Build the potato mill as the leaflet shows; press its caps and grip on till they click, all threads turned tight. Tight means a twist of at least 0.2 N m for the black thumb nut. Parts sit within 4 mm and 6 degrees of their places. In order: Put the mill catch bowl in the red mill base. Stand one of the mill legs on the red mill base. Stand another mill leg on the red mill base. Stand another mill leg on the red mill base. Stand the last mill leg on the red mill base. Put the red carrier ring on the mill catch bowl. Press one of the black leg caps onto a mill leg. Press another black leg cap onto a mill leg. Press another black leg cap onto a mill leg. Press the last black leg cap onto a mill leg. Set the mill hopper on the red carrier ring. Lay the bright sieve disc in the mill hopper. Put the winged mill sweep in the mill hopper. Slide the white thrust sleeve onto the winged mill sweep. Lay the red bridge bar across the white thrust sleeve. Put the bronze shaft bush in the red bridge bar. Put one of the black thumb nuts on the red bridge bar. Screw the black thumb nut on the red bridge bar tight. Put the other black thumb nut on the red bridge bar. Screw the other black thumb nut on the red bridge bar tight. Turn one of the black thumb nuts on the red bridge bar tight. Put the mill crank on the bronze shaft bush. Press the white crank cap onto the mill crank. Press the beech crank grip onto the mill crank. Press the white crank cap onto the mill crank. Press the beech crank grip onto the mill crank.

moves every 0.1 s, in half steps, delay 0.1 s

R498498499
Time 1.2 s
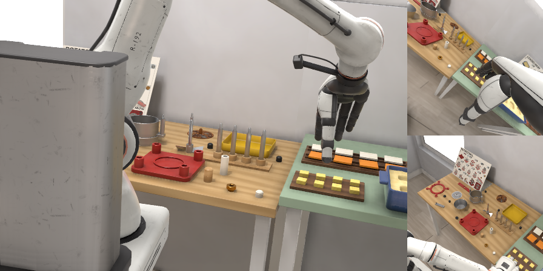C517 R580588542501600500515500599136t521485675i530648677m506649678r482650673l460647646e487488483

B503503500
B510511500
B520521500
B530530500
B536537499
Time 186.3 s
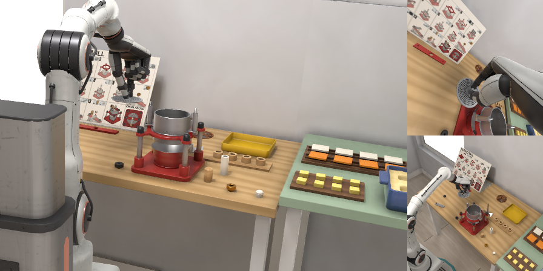C517 R450592659514599497540497591000t521552676i523580678m509564590r486560580l469559573e432546528

R580442446
R581448444
R585456441
R585470440
R581500444
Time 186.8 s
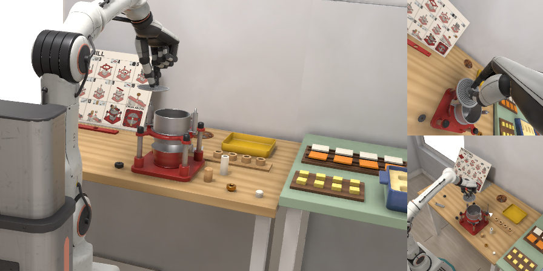C517 R475578642514599497540498592000t521552676i523580678m509564590r486560580l469559573e432545517

R573530449
R549554465
R525558479
R509548491
R503534495
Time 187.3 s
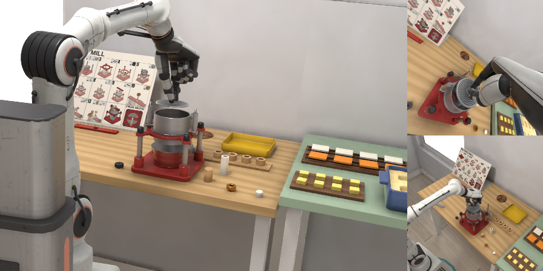C517 R486589634514599496540498591000t521552676i523580678m509564590r486560580l469559573e430545511

R501516498
R500504500
hold
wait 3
Rt503512497r499501499
hold
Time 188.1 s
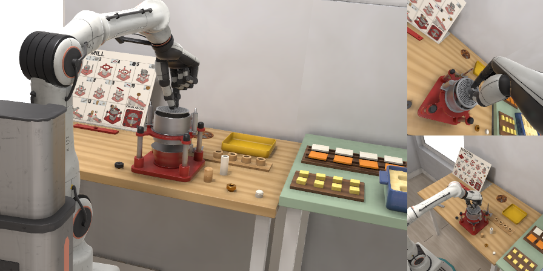C517 R487593634515599496540498591000t521552676i523580678m509564590r486560580l469559573e430546510

hold
hold
hold
R498500499
hold
hold
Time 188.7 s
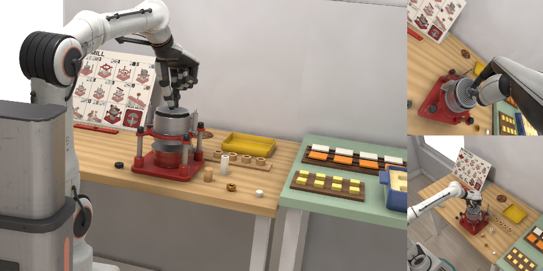C517 R486593634515599496541498591000t522552677i523580679m509564590r485561580l469560573e430546510

hold
R500504496504500497500
R500510496506500497500
R498516495
R501518498
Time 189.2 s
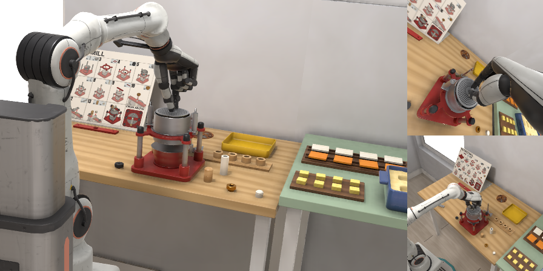C517 R486595634516599499540495591000t522552677i523580679m509564590r485561580l469560573e429546508

R501524498
R501528498
R500530500
R500530500
R500532500
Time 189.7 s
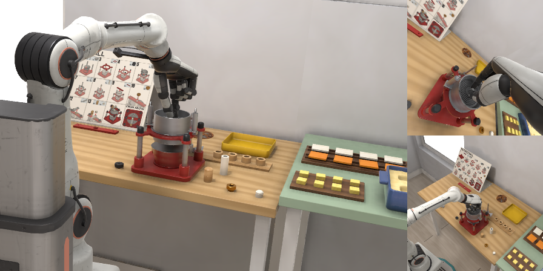C517 R487602634516599498540495591000t522552677i523580679m509564590r485561580l469560573e428546507

R501532498
R501528498
R499524497
R500520500
R500518500
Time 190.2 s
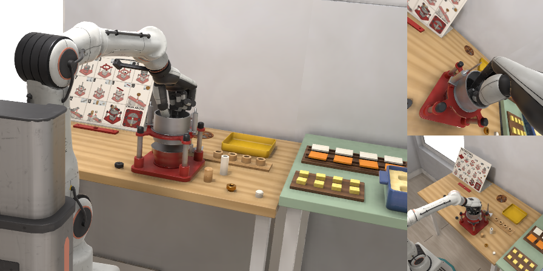C517 R487610634516599498540495591000t522552677i523580679m509564590r485561580l469560573e428546507

R500514500
R501510498
R501506498
hold
hold
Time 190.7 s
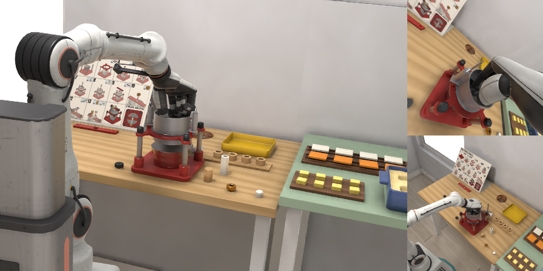C517 R487613634516599498540495591000t522552677i523580678m509564590r485561580l469560573e428546508

Rt502509497i501492497
Rt501503499i500497499
Rt500499500i500501500l500500501
Rt500499500i500501500l500500501
Rt500498500i500502500l501500500
Rt501497500i500502500l501500500
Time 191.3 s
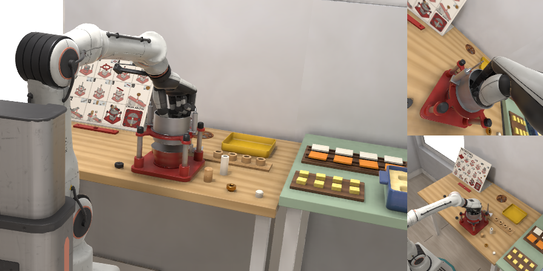C517 R487613634516599498541495591000t521551677i523581679m509564590r485561579l468559573e428546508

Rt501494500i499506500m500499502r500499502l501499501
Rt501493500i499507500m500501505r500499503l500499502
Rt501491500i498509500m500498509r501497511l501496505
Rt501489501i498511501m500499505l501497508
Rt502485501i498512501m500497508r500499510
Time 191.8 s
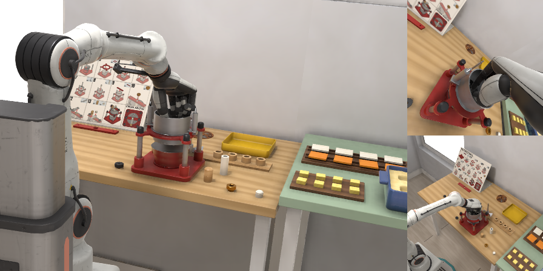C517 R487613634516599497541496591000t520554675i523580677m509563594r486558582l469557575e429546508

Rt502482502i498513501m500498508r499502513l501500505
Rt503479503i498514502m500499509r499502513
Rt502476504i497515503m499501508r500502511l501500503
Rt502474504i497516503m499503507r500502506
Rt502472504i497516502m499505506r500502505
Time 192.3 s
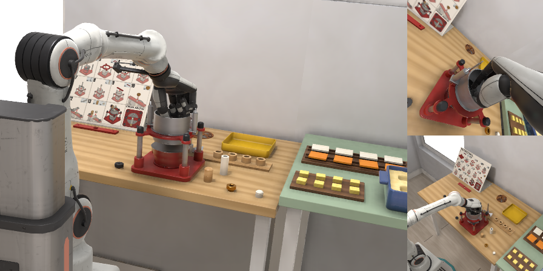C517 R487612634516599498540495591000t521556673i523583677m509557602r486557600l470556584e428546508

R500508500t503470505i498515502m499506507
R500492500t503468505i498516502r500501501
R500470500t503466505i498516502m499507507r500500498
R500442500t503467504i499515502m499508508r500499495
R498428499t501476501i499511501m499505503r500499494
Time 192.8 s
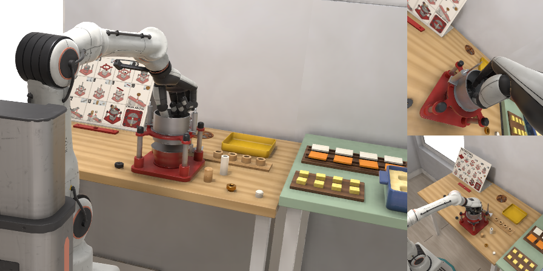C517 R487609634515599498540495591011t523543677i522590678m508560607r486559604l470555585e428546508

R498422499t499496500i500504500m500500497r500499492
R499426497t498518498i501491498m500498495r500499494l500500499
R501444498t498528497i502485497m500498494r500500496l500500497
R501462498t499526495i501484496m500499495r500500496l501500496
R500482500t499501500i499500501m501499500r500500499l500500501
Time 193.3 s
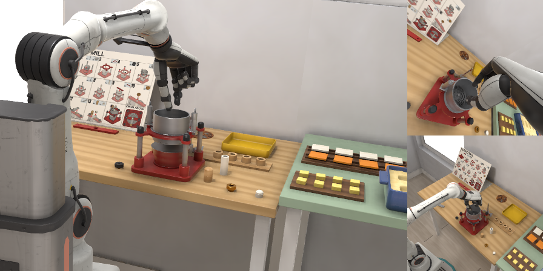C517 R486591634516599499540494591012t522542677i523588677m508563606r486557594l470556583e429546508

Rt499494501i498505502
Rt500498501i499501501m501499500r500500499l500500501
Rt500499500i499500500m500500501r500500501l501500501
Ri500501500
Rt499492502i500511502m499500506
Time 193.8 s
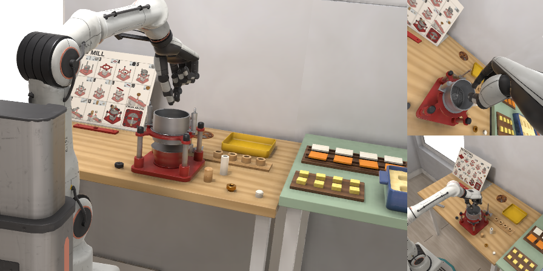C517 R486589634516599499540495591004t522547676i522585678m509562605r486557592l470556583e429546509

Rt500479504i501523505m498505529
Rt500459503i505539504m497534559
Rt501452499i507547498m499567561
Rt501465496i506527497m502578538
Rt500478495i507519495
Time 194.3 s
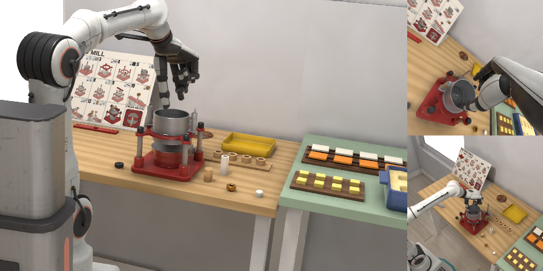C517 R486589634516599499540495591084t521506680i527628682m506595667r486557594l470555585e429546509

Ri505510497m502524500
hold
Ri501502500m500503500
Ri500501500
hold
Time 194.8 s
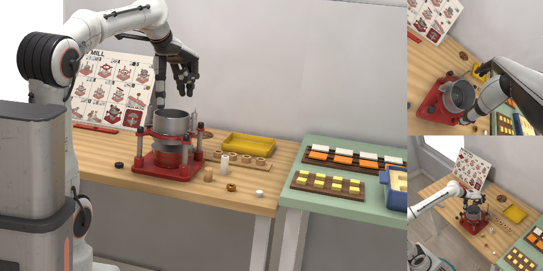C517 R486589634516599499540495591136t521485675i534648677m509649678r486557594l470555585e429546509

hold
hold
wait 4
R504490509499506502500t500509502i500497501m500497500
R509482521501510503500t500515502i500491501m500491500
R516488534503514504500t500516501i500488501m500488500
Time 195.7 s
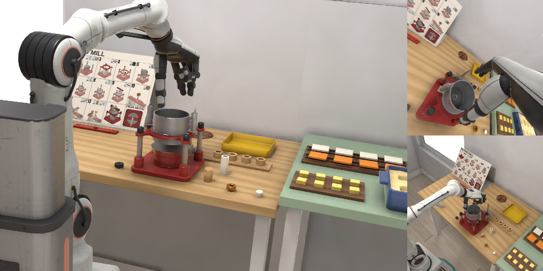C517 R487587635515599498543495590136t521489676i534647678m509647678r486557594l470555585e429546510

R518498542503516504500t500511500i500489500m500488500
R521506548502518505500t500510500i500490500m500488500
R522510551502518505500t500512500i500490500m500488500
R521514553503520504500t500513500i500490500m500488500
R521518553504520505500t500511500i500490500m500488500
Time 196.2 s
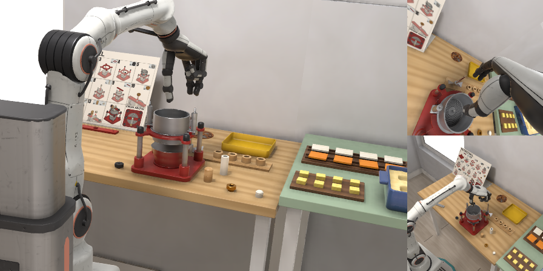C517 R492588648510599497557497582095t521511677i533627678m509627678r486557594l470555585e435546523

R524522552504520505500t500509500i500490500m500488500
R524524552504520505500t500509500i500489500m500488500
R520524547503520504500t500507500i500489500m500495500
R518526542503518504500t500501500i500495500m500495500
R516526534503516504500t500502500i500495500m500496500
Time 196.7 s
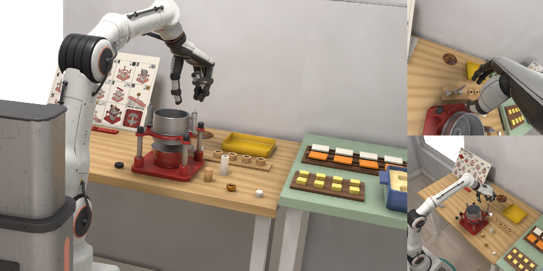C517 R498595662504600498572499569065t521525677i533610678m509611678r486557594l470555585e440549540

R512524527504514502500i500498499r500500499
R507522520504512502500t500501500i500497500r500499500
R507520513504510502500t500502500i500498500m500498500r500500499
R505518507502508501500t500501500i500499500m501500500r500500501
R504514502m500501500
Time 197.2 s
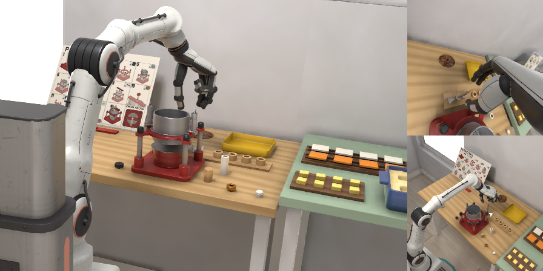C517 R500601669501600500580500560059t521526677i533607678m509606678r486557594l470555585e443552548

R500508500502502501500t500499500i500501500m500501500
hold
hold
hold
Rr500500499
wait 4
R500496496
hold
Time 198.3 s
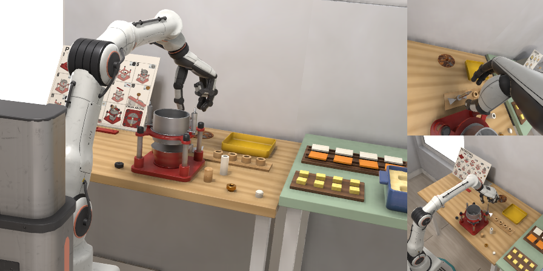C517 R500603669500600500581500559061t521525677i533607678m509607678r486557594l470555585e443552548

hold
hold
R498506495t500504500i500497500m500497500
R499514493t500509500i500491500m500491500
R498522495t500513500i500488500m500488500
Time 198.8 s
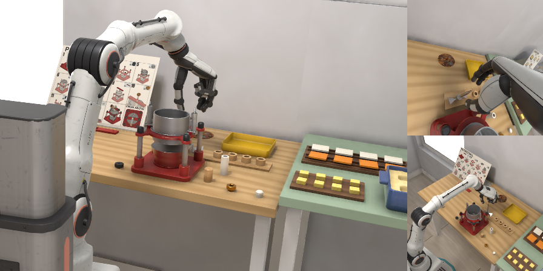C517 R500604668500600500581500559057t521527677i533605678m509606678r486557594l470555585e443552548

R499526497t500512500i500489500m500488500
R499530497t500503499i500498499m500498499l500500499
R501530498t500500499i500498500m500498500l500500501
R501526498t500500499m500499500l500500501
R499522497t500506500i500496500m500496500r500500499l500500499
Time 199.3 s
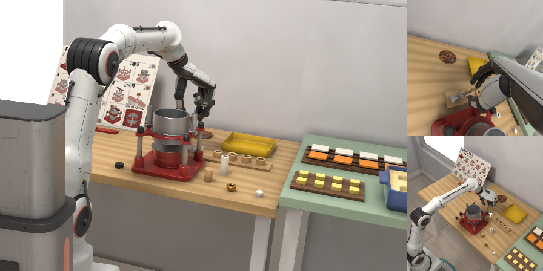C517 R500612668500600500581500559035t522538676i533595678m509595678r486557594l470555585e443552547

R499516497t500500501i500498500m500498500r500500501l500500499
R499512497r500500501
R501506498t500499500r500500501l501500501
Rt500501500
hold
